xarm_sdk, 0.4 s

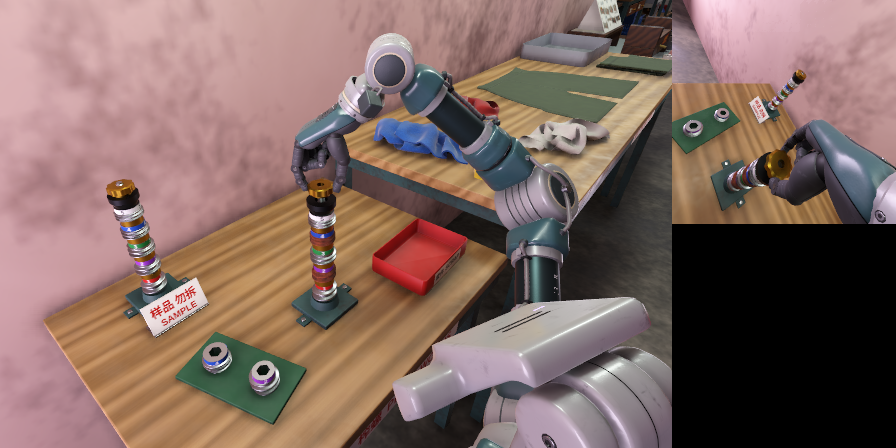R 480 -280 284, 0 0 -100, 89 46 0, 23, tips 15 20 124, 16 72 125, 6 44 66, -9 40 58, -21 40 53. Camera 96 197 619, 49 -66 -56, -81 -59 -1
arm.set_servo_cartesian([479.7, -279.6, 284.4, 180.0, 0.3, 117.2])
arm.set_gripper_position(202)
arm.move_thumb(14.9, 20.2, 124.2)
arm.move_index(16.3, 72.4, 125.5)
arm.move_middle(6.2, 43.7, 66.0)
arm.move_ring(-9.5, 40.3, 58.1)
arm.move_little(-20.9, 39.6, 53.1)

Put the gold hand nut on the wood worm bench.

arm.set_servo_cartesian([483.6, -288.1, 323.1, 180.0, 0.3, 117.2])
arm.set_gripper_position(72)
arm.move_thumb(17.0, 43.6, 118.2)
arm.move_index(18.4, 49.5, 119.2)
arm.move_middle(6.3, 44.7, 63.0)
arm.move_ring(-10.4, 41.2, 56.5)
arm.move_little(-21.0, 40.7, 51.5)
